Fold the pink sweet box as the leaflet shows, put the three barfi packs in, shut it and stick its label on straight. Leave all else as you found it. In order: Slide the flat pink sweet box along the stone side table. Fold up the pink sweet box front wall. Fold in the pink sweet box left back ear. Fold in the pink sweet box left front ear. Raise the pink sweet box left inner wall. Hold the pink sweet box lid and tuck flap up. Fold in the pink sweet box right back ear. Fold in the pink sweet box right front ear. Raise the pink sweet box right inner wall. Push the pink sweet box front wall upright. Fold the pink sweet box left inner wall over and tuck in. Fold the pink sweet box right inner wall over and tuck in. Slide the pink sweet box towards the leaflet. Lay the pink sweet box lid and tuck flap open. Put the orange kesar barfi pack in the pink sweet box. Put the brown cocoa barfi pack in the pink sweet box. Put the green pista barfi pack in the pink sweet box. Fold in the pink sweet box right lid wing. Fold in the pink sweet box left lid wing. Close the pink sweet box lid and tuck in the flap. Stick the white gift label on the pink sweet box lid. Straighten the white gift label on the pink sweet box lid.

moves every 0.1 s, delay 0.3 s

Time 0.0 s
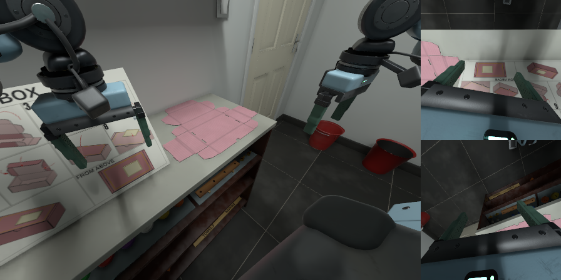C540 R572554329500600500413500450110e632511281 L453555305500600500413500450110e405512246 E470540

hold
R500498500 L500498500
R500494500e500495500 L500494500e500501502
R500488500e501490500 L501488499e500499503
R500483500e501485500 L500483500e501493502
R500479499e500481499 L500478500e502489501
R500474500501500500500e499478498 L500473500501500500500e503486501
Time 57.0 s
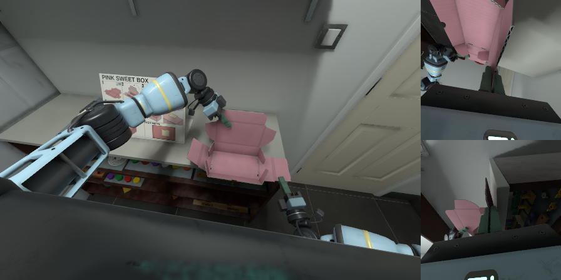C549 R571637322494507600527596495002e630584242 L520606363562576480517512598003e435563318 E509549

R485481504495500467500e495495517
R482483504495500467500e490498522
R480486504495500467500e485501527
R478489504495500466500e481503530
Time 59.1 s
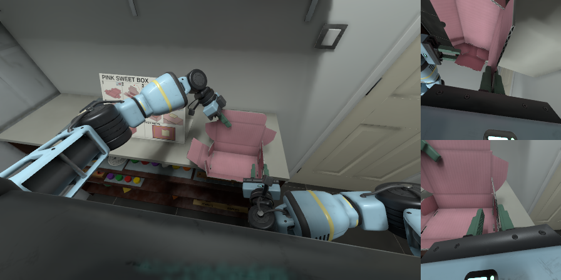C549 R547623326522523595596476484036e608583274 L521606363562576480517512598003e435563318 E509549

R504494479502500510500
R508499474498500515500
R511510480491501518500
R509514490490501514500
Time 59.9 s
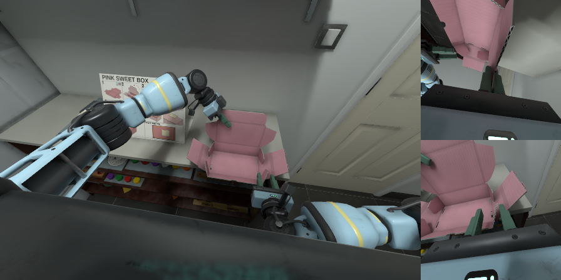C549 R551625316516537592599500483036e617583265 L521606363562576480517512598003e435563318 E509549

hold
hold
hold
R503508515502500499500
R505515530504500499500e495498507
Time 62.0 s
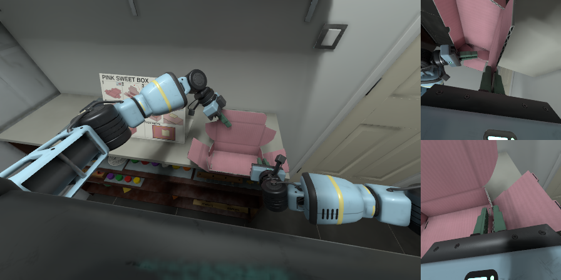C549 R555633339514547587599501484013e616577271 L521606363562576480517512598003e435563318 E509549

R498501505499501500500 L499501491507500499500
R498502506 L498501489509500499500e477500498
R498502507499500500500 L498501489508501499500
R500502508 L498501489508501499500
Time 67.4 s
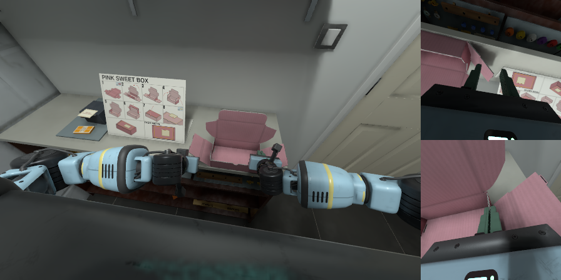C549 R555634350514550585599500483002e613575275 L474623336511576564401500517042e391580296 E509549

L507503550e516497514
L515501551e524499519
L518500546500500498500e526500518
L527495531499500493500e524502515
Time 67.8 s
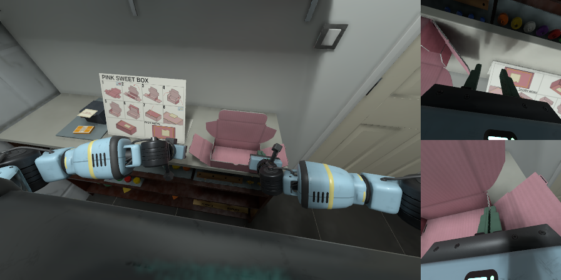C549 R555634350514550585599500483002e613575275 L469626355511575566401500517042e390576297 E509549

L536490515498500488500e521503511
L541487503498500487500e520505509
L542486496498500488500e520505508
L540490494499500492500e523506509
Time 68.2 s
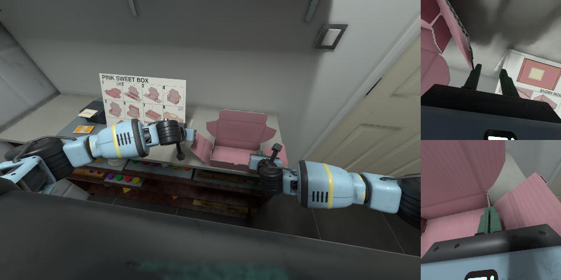C549 R556634350515550585598500482002e613575275 L480624370519574565402510517041e400577303 E509549

L537494494e528505510
L534500494500500502500e531504510
L530506495501500505500
L524516496501500504500
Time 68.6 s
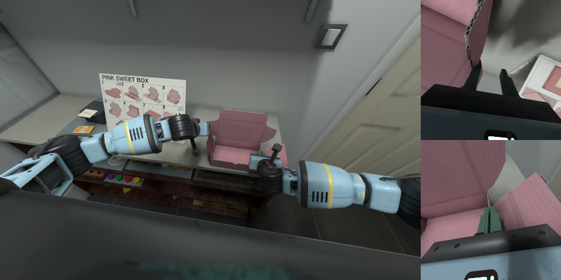C549 R556634350515550585598500482002e613575275 L497619367527572563404522517042e410579307 E509549

L519524497500500503500
L512529498501500507500
L506531499502500511500
L500530499502500511500e516506499
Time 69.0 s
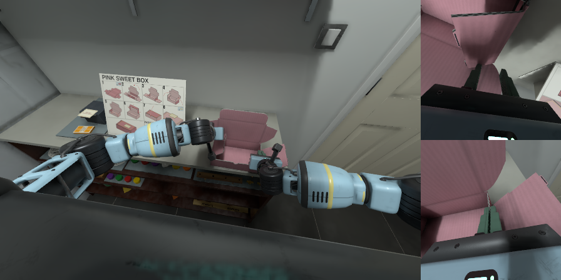C549 R556634350515550585598500482002e613575275 L507625366523574564403516516041e422582309 E509549

L495526500501500508500e509504499
L495516501500500504500
hold
L499501501
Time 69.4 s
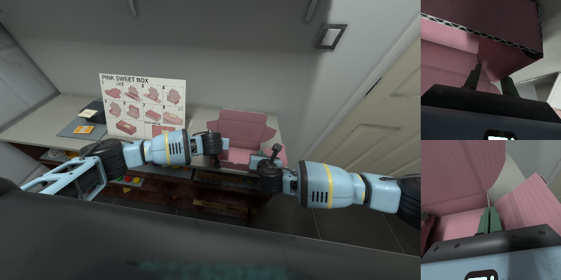C549 R556634350515550585598500482002e613575275 L508637365512574566401501517042e429585308 E509549

hold
L499501501500500501460
L498501501500500501460
L498501501500500500463
L498500500
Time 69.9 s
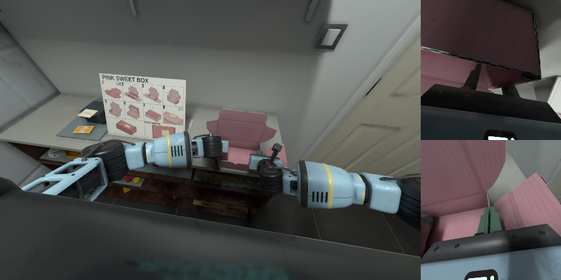C549 R556634350515550585598500483002e613575275 L508639365512574566401500517042e429586308 E509549

L498501500
L498502500
L499502500
L499502499
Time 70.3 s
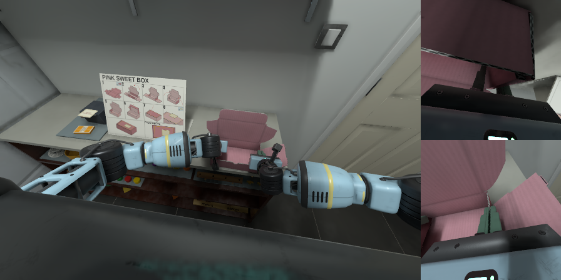C549 R556634350515550585599500483002e613575275 L507639366513574566402501517019e427586308 E509549

hold
L500503500
hold
hold
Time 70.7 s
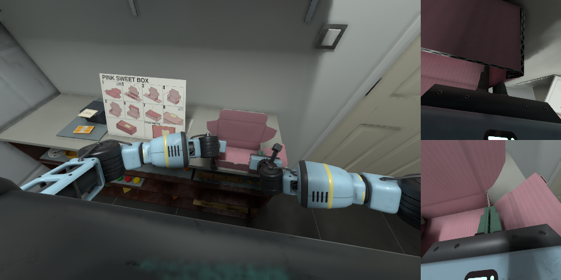C549 R556634350515550585598500483002e613575275 L506639366512574566402500518009e426586308 E509549

L499502501503499500508
L499502502506499499500
L499504502506499499500
L499506501
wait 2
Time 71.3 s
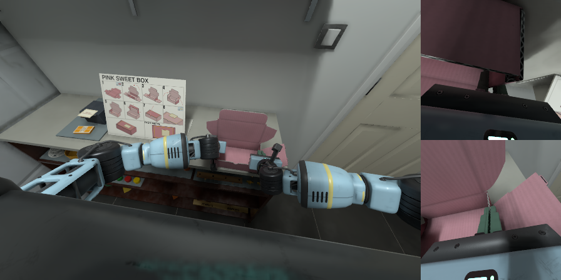C549 R556634350515550585598500483002e613575275 L506639366513571569402500518010e426587307 E509549

L499506500500499500524
hold
hold
L499502501
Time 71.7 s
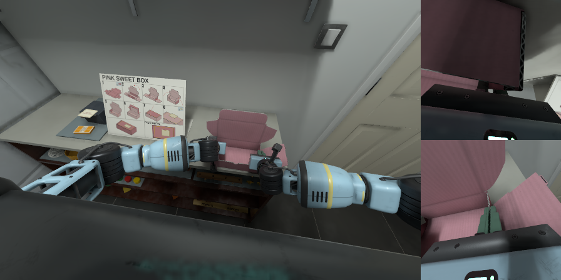C549 R556634350515550585598500483002e613575275 L506639366513570571402500518011e426588307 E509549

L499502501501499501500
L498502501502499505500
L496502502503500510500
L496502502503500512500
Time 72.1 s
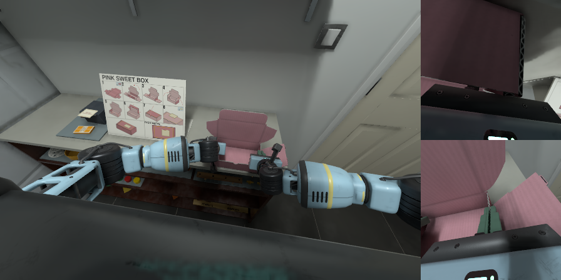C549 R556634350515550585598500483002e613575275 L506640366512570570401500517034e426588307 E509549

L496502501503500512500
L497504501502500508500
L498507501e504499501
L499509501
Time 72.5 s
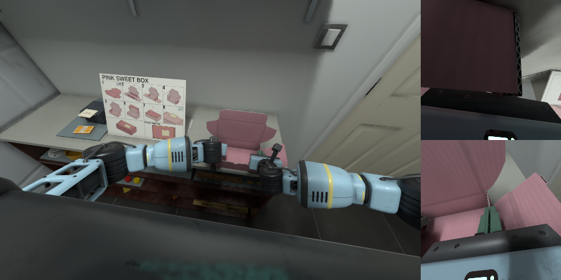C549 R556634350515550585598500483002e613575275 L504640366502569572402486517034e431587308 E509549

L499511501
hold
hold
hold
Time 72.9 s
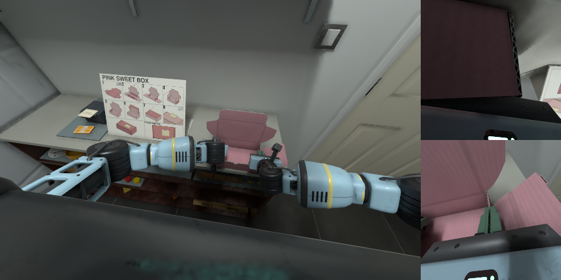C548 R556634351515550585598500483002e613575275 L504640366499569572403481517034e432586309 E509549

L499507501
L499500501
L500494501502500499500
L504493500497500490500
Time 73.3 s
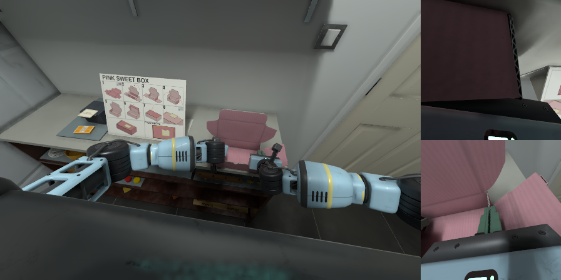C548 R556634351515550585598500483002e613575275 L504641366499570572403482517034e432586309 E509549

L507495499493499482500
L505498499494499487500
L502500499
hold
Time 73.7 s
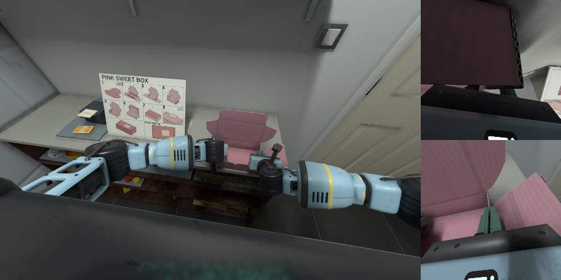C549 R555634350515550585599500483002e613575275 L504638366506573568402492517034e428586308 E509549

hold
hold
hold
L500502499
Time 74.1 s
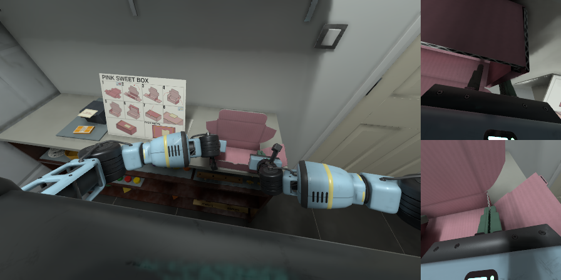C549 R555634350514550585599500483002e613575275 L506638365511574566401500517034e427586308 E509549

hold
hold
L500501500
hold
hold
R500501500500500500516 L500501500500500500466
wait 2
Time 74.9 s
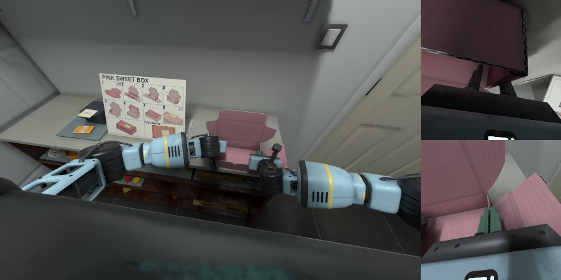C549 R556634350514550585599500483002e613575275 L506639365511574566401500517034e427587307 E509549

R500500500
hold
hold
R499493492
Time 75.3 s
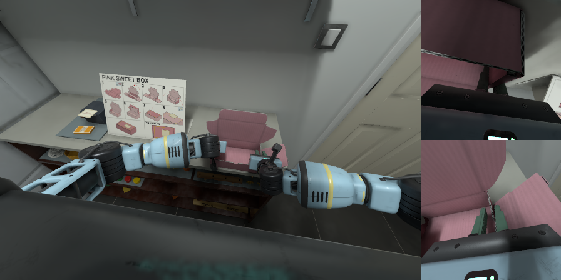C549 R556634350514550585599500483018e613575275 L506639365511574566401500517009e427587307 E509549

R496479477
R496471469500502502500
R498474469500505507500
R503481473499510513500
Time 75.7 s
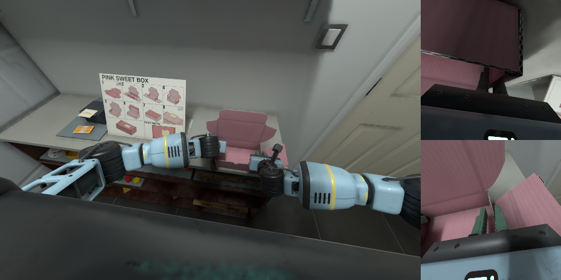C549 R555629345514550585599500483018e615574273 L506639365511574566401500517009e427587307 E509549

R507490477498515520500
R509494480498518525500 L500500500
R510496481498519526500e511505484
R510496481498520527500e511504483
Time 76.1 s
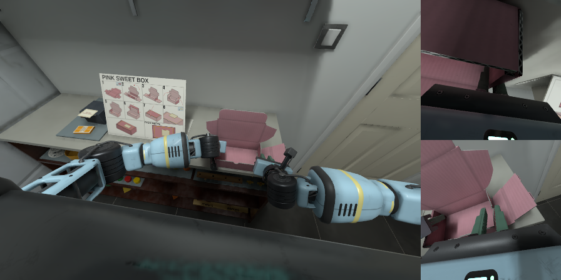C549 R556621333516554582593519469018e620574268 L506639365511574566401500517009e427587307 E509549

R509496481498520527500e512504481
R509497480498520527500e513503479
R509497480498519527500
R508496482498519526500
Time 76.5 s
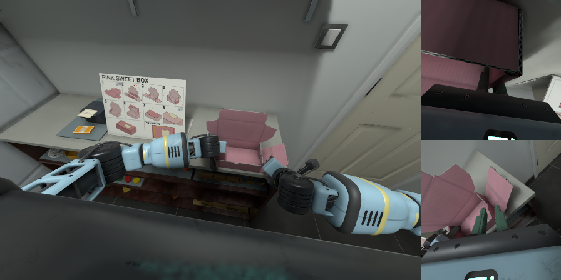C549 R560619325515564576565551444018e625576260 L506639365511574566401500517009e427587307 E509549

R508497484498520526500
R506498487499521526500
R505499490500522525500
R504500493501523524500
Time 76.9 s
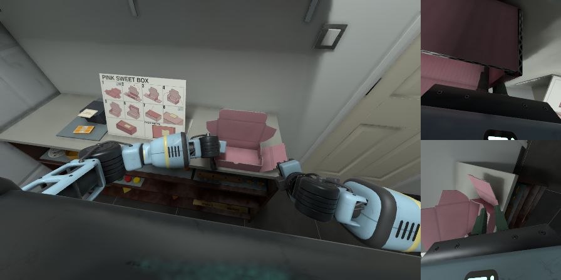C549 R564617317510571570521567429018e631576251 L506639365511574566401500517009e427587307 E509549

R502501497501524523500
R501502499501525522500
R500502501502525521500
R500503502503525521500e495511499
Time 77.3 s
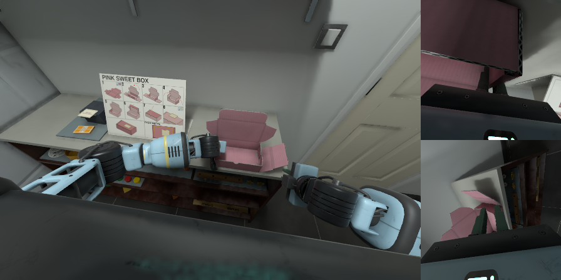C549 R565617313507574567470566431018e632579244 L506639365511574566401500517009e427587307 E509549

R500503502502526521500 Le499498502
R501503503502526521500
R500503503502526521500
R500504502502526521500
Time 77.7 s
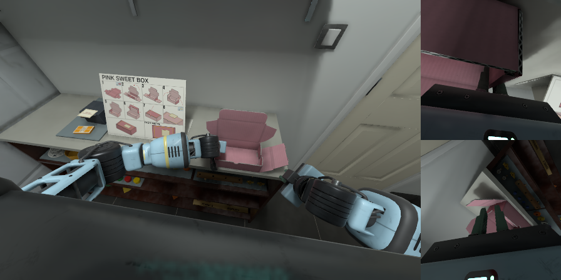C549 R565618313508574567432553449018e631583243 L506639365511574566401500517009e427587307 E509549

R499503501502526521500
R500503501502526521500
R500503502503525521500
R500503502502520517500
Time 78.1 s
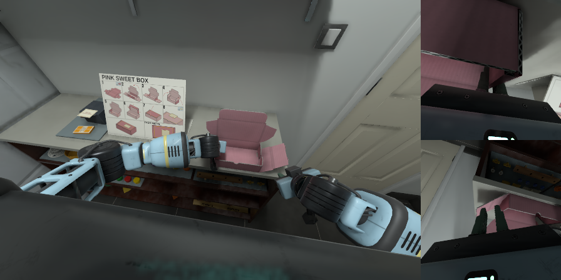C549 R565619315511576564403523489018e626591241 L505639365511574566401500517009e427586308 E509549

R500501501501509508500
hold
hold
hold
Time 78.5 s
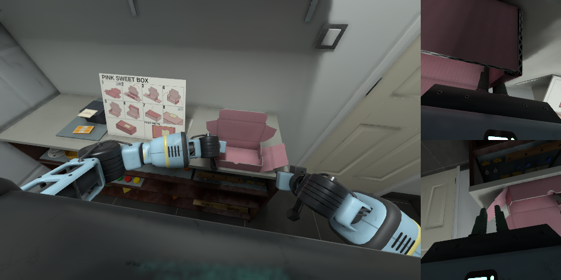C549 R565620315510577563401499517018e623596239 L506639365511574566401500517009e427586308 E509549

hold
hold
hold
L500499500
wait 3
R526506505501501500524
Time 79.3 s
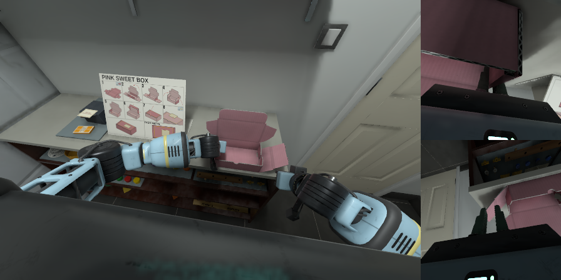C549 R565620315510576564401500516018e623596239 L506638365511574566401500517009e427586308 E509549

R551512510502501500500e531470471
R555513517502500500500e528468475
R544510525502500500500
R526506538
R511503548
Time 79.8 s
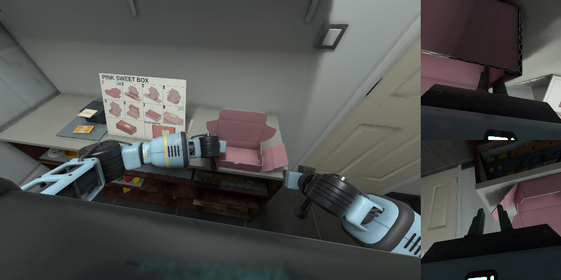C549 R579623318511575565402500517042e632587231 L505638365511574566401500517009e427586308 E509549

R504501553
R500500551500500501500
R486496540501500505500e482506531
R471490528502500510500
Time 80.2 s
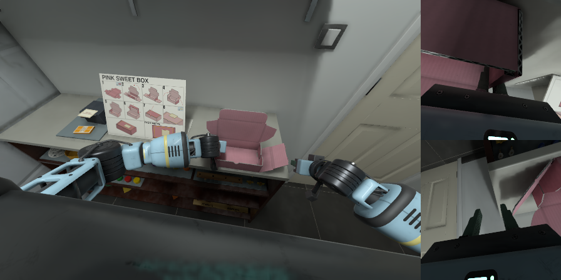C549 R590626337511574566401499517042e628589240 L506639365511574566401500517009e427586308 E509549

R462485518503500513500
R459485511503500513500 L502500499500501499500
R459489508501500509500
R461493507500500504500
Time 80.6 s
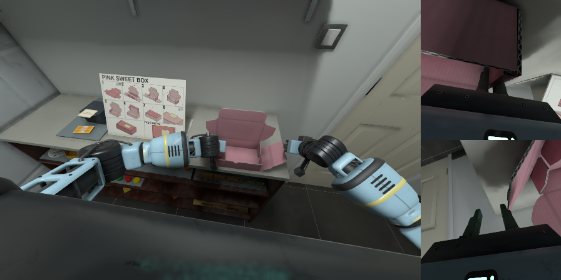C549 R582623353503574567402489517041e621592252 L505639366510574566401499515009e427586308 E509549

R464499506500500498500
R469506505500500495500
R475515503500500496500e482507512
R481524502499500497500
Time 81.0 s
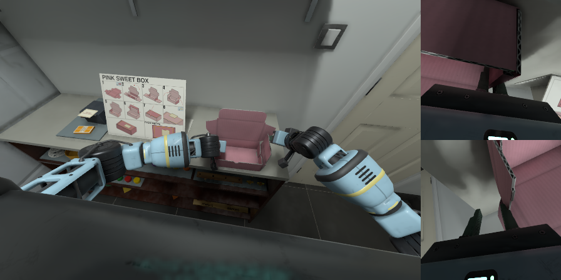C549 R567618356495573569404477517042e614595257 L505639365510574566401500516009e427586308 E509549

R488530502499500493500
R494531501498500488500
R499530500498500489500
R505526499498500492500
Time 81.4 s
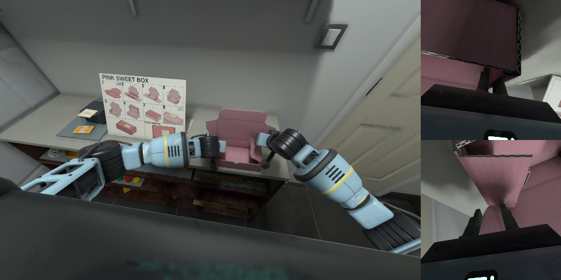C549 R555626358501573568403485517041e604599263 L505639365510574566401500516009e427586308 E509549

R505517499
hold
R501501500500500499500
hold
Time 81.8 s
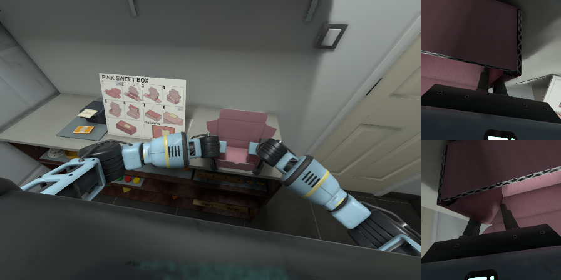C549 R555637358511574566401499517042e600601263 L506638365511574566401500517009e427586308 E509549

hold
R501501499500500500460
R502501499500500500460
R504501499500500500461
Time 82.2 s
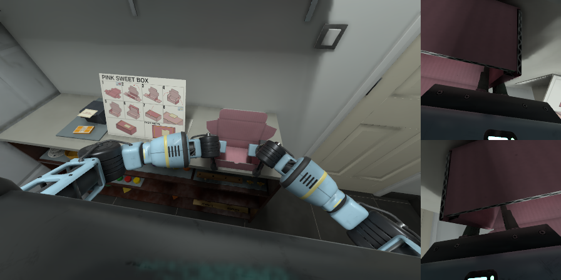C549 R555638358511574566401500517042e600601263 L506638365511574566401500517009e427586308 E509549

hold
R504501499
R502501500
R501501500
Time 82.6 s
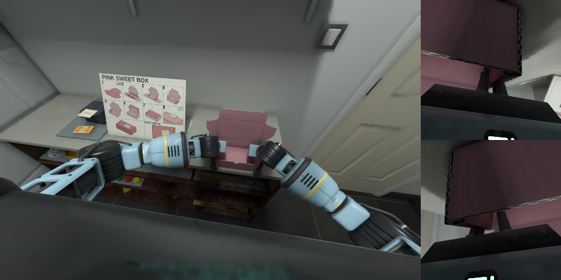C549 R556638357510574567401499517019e601601262 L506639365512574566401500517009e426586308 E509549

R502501499
hold
hold
hold
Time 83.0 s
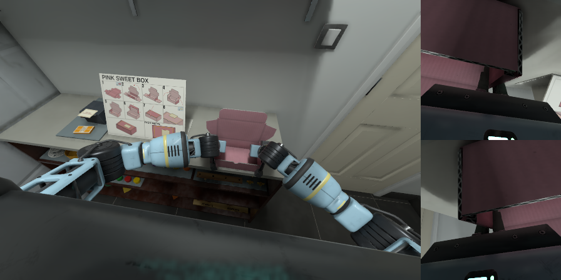C549 R557638357511574567401499516009e602601262 L506638365511574566401500517009e427586308 E509549

R501501501503500499508
R502500502506500498500
R502503502
R502505501503501499500
R502506500
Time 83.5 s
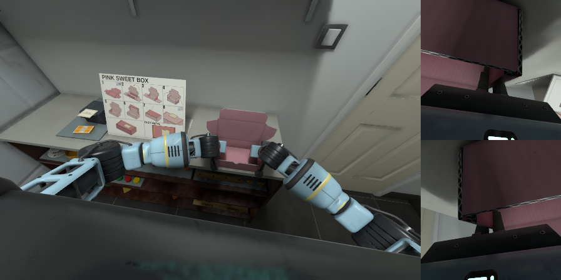C549 R557638357511572568401499516009e602602261 L506638365511574566401500517009e427586308 E509549

hold
hold
R502505500499501499524
hold
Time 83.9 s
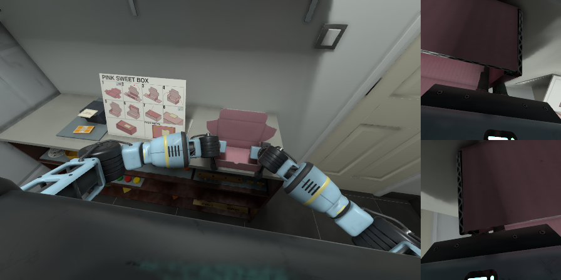C549 R557638358511569571401499516009e602603260 L506638365511574566401500517009e427586308 E509549

hold
R501502501501500500500
hold
hold
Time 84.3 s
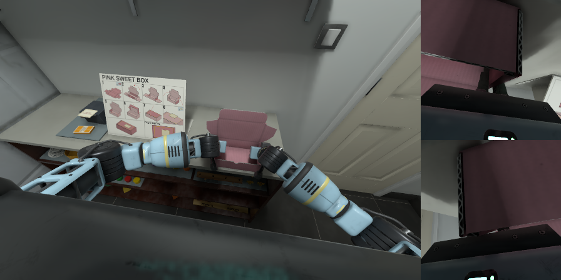C549 R557639357512570570401500517033e602603260 L506639365511574566401500517009e427586308 E509549

R502503500501500497500e501498502
R504503500500500492500
R505503500499500488500
R505503500498500487500
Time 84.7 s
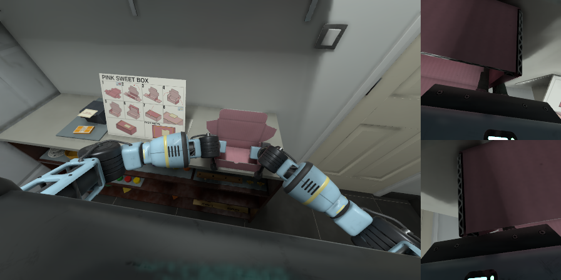C549 R558639357513570570401501517033e602602261 L506638365511574566401500517009e427586308 E509549

R504505500499500490500
R503507500
R502510500501500498500
R501512500
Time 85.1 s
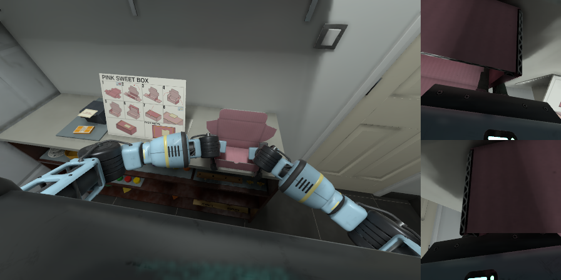C549 R559638357524569568403517516033e600601264 L506638365511574566401500517009e427586308 E509549

R501511500
R502511500
hold
hold
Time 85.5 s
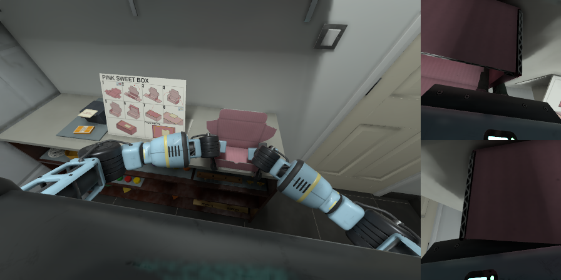C548 R559639357524569568403518516033e600601264 L506639365511574566401500516009e427586308 E509549

R502506501
R502498501
R499494501502500505500
R495494501500501515500
R494496500499501517500
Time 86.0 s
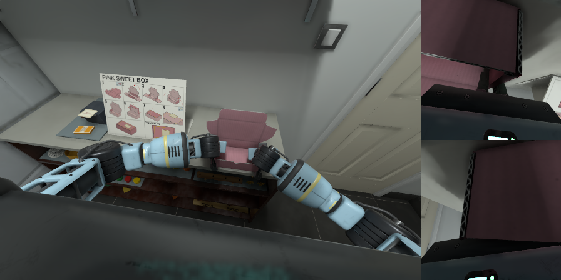C549 R559639357524570567403518516033e600601264 L506639365511574566401500517009e427586308 E509549

R496499500499500510500
hold
hold
hold
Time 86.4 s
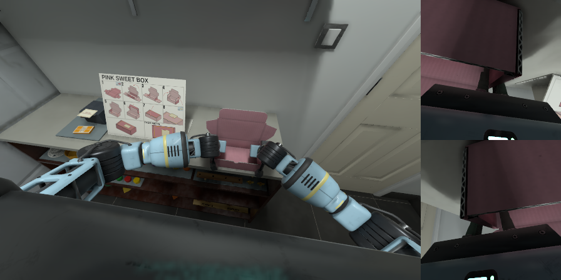C549 R558637357512574566402501517033e602601262 L505638365511574566401500517009e426586308 E509549

hold
hold
R500502499
hold
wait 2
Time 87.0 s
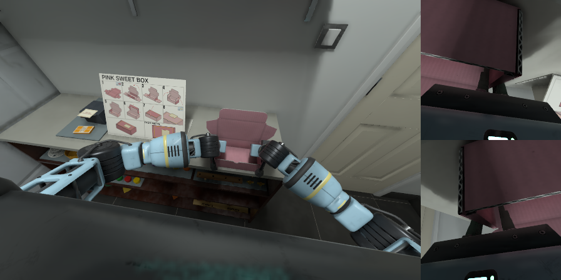C549 R557637357511574566401500517033e602601262 L506638365511574566401500517009e427586308 E509549

R500500500500500500495 L500501500500500500531
hold
R500501500500500500495
hold
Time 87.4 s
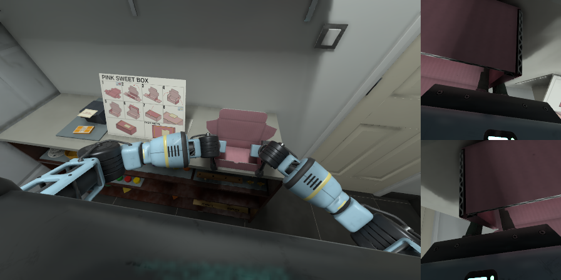C549 R557638357511574566401500517028e602601262 L506638365511574566401500517015e427586308 E509549

R500501500500500500495
R500500500
R500500500500500500495
hold
